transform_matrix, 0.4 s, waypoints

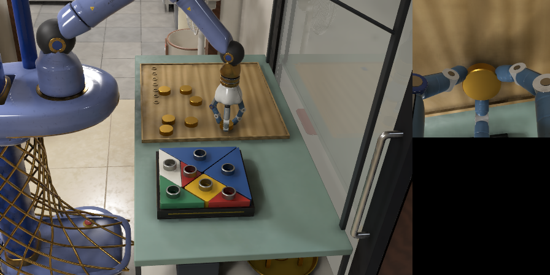R 578 -64 871, 0 0 -100, 74 -67 0, 38, tips 0 -27 146, 24 13 145, -23 15 146. Base. Camera 311 -1436 1796, 12 81 -58, 99 -11 5
matrix: 0.669 0.743 0.002 0.578 0.743 -0.669 0.001 -0.064 0.002 0.001 -1.000 0.871; gripper: 0.038; thumb: 0.000 -0.027 0.146; index: 0.024 0.013 0.145; middle: -0.023 0.015 0.146
base: 0.000 0.000 0.000

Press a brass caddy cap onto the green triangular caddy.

matrix: 0.669 0.743 0.009 0.552 0.744 -0.669 -0.003 -0.121 0.004 0.009 -1.000 0.911; gripper: 0.024; thumb: 0.000 -0.002 0.134; index: -0.005 -0.003 0.128; middle: 0.006 -0.004 0.127
